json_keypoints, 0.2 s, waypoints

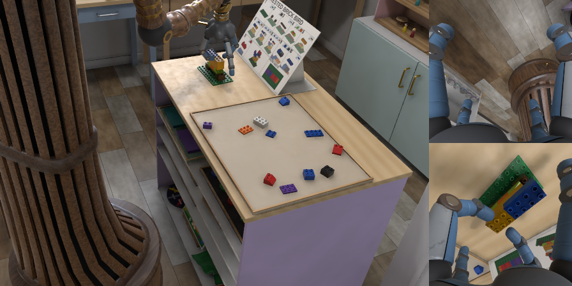R 701 -199 868, 1 1 -100, 80 -60 0, 36, tips 0 -28 162, 123 0 174, 0 28 162, -121 0 174. L 429 493 640, 0 0 -100, 85 -53 0, 195, tips 0 110 179, 110 0 179, 0 -110 179, -110 0 179. Base. Camera -848 -930 1787, 71 33 -62, 46 -89 5
{"right": {"points": [700.2, -199.7, 988.1, 679.0, -182.1, 868.0, 723.9, -215.5, 868.2], "thumb": [0.0, -28.0, 161.9], "index": [122.8, 0.0, 173.9], "middle": [-0.2, 27.6, 161.9], "ring": [-121.5, 0.0, 173.7]}, "left": {"points": [428.7, 493.2, 760.3, 519.9, 435.9, 640.3, 337.4, 550.3, 640.3], "thumb": [0.0, 109.7, 178.9], "index": [109.8, 0.0, 178.8], "middle": [0.0, -109.8, 178.8], "ring": [-109.8, 0.0, 178.8]}, "base": [0.0, 0.0, 0.000]}

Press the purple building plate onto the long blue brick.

{"right": {"points": [700.3, -199.2, 989.3, 676.7, -179.9, 869.2, 726.3, -216.7, 869.4], "thumb": [0.0, -31.0, 162.9], "index": [138.8, 0.0, 162.9], "middle": [-0.2, 30.7, 162.8], "ring": [-138.4, 0.0, 164.1]}, "left": {"points": [429.1, 493.1, 759.8, 520.2, 436.0, 639.7, 337.7, 550.4, 639.9]}, "base": [-0.1, 0.1, 0.000]}
